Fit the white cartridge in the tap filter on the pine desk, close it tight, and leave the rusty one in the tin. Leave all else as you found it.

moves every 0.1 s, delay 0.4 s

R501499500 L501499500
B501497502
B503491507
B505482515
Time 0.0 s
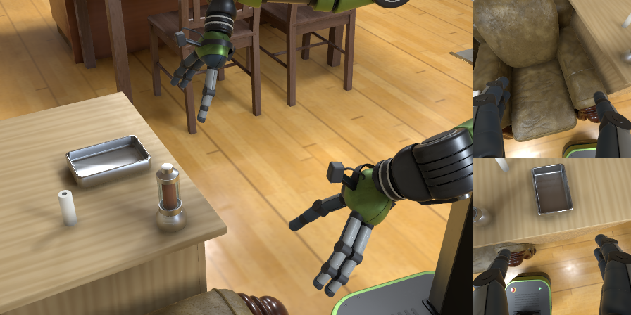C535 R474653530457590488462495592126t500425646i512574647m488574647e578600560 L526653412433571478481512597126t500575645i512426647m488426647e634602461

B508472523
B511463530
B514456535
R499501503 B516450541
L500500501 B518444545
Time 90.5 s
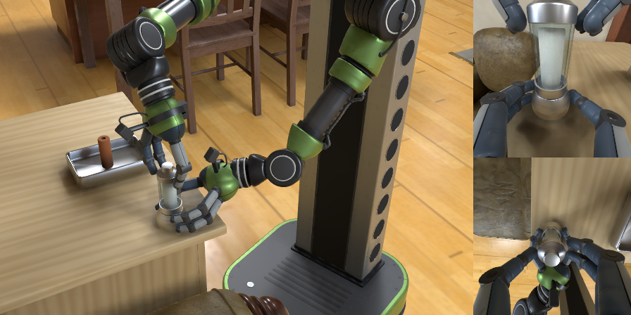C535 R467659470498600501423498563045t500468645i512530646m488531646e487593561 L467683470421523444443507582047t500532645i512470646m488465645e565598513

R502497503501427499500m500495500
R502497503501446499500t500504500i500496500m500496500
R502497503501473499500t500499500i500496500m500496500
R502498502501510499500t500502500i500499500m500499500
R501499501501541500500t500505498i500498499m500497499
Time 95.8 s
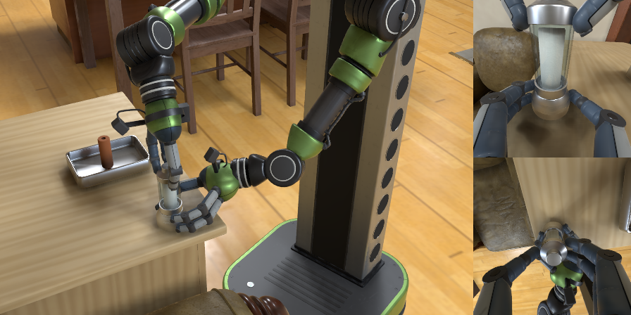C535 R467659469500600500461500592041t500471645i512529647m488529647e491596567 L467683470421523444443507582047t500532645i512470646m488465645e565598513

R501500501500497500500t500499500
R501500501500485500500
R501500501500470500500
R501499501500458500500
R501499501500452500500t500504500i500496500m500495500
R501499501500450499500t500505500i500495500m500494500
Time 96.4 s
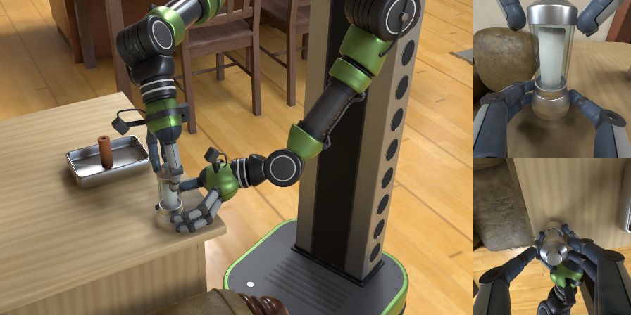C535 R468659469500600500460500591046t500468645i512531647m488531647e491596566 L467683470421523444443507582047t500532645i512470646m488465645e565598513

R501499501500451499500t500505500i500495500
R501498501500464499500t500505500i500495500m500495500
R501498500500482499500t500503499i500498499m500497499
R501498500500507500500t500505498i500496498m500495498
R501499500500528500500t500509497i500493498m500492498
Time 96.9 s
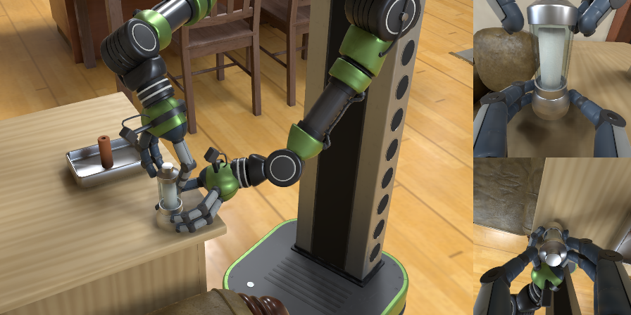C535 R468659469499600500417500555039t500471645i512528647m488527647e486591558 L467683470421523444443507582047t500532645i512470646m488465645e565598513

R501499500500541500500t500508498
R500498500500548500500t500508498i500493499m500492498
R500498500499550500500
R500498500499549500500
R501498500499536500500m500491498
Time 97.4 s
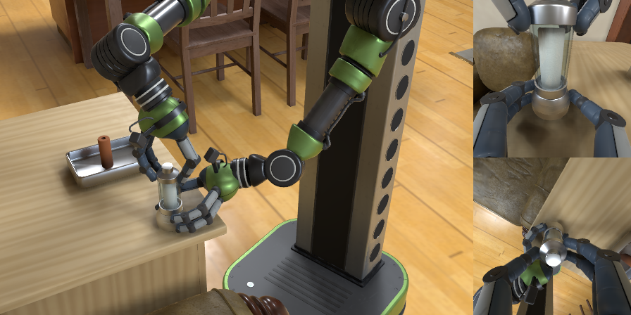C535 R468659469500600500413500550034t500474645i512525646m488525647e486592558 L467683470421523444443507582047t500532645i512470646m488465645e565598513

hold
R501499500499509500500
Ri500497499m500488497
hold
hold
